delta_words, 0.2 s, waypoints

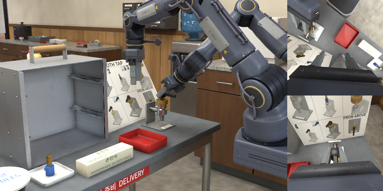R 77 340 1399, -54 68 50, 67 0 74, 23. L -29 251 1273, 1 100 -1, -23 0 -97, 68. Base. Camera 486, 0 24 97, 100 0 0

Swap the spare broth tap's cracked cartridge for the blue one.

R up 17 near 1 tipaway 0 close 23 B500500500
